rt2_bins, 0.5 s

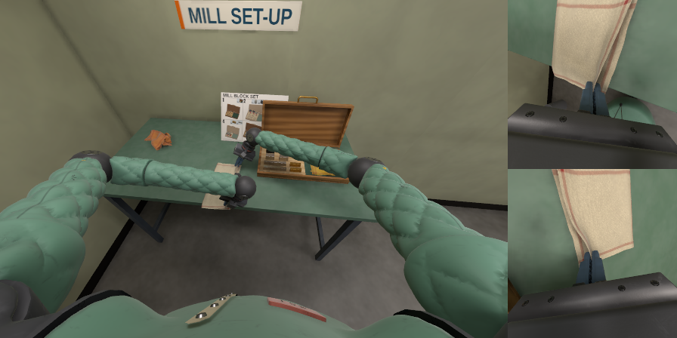R 813 137 886, -12 47 -87, 4 88 47, 2. L 555 155 886, 17 46 -87, -4 -88 -47, 2. Base. Head 3 47. Camera 146 6 1585, 67 4 -74, 5 -100 0

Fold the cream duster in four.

0 128 128 127 128 128 128 186 128 128 128 128 128 128 186 128 128 128 128 128
